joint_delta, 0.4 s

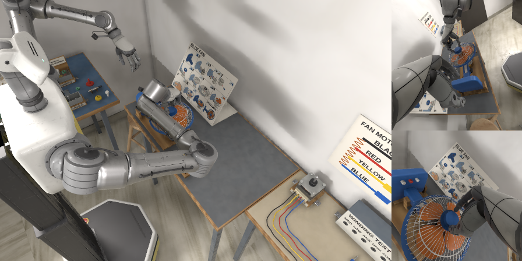R joints 63 24 -73 117 30 -88 77, 548 98 1017, 1 0 -100, 92 40 1, 26, tips 14 20 134, 20 74 136, 6 49 68, -11 46 61. L joints 50 104 -54 124 126 -49 -47, 477 396 1102, 1 1 -100, -35 94 0, 60, tips 12 -13 134, 25 -89 135, 7 -89 135, -11 -89 131. Torso joints 812. Base. Camera 122 -718 1959, 36 52 -77, 83 -56 1

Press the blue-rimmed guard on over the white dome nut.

R531574570552587484465509t499494500i498511500m500498508r500497507 L500499500501498500503499t500500500i500501500m500500500r500500500
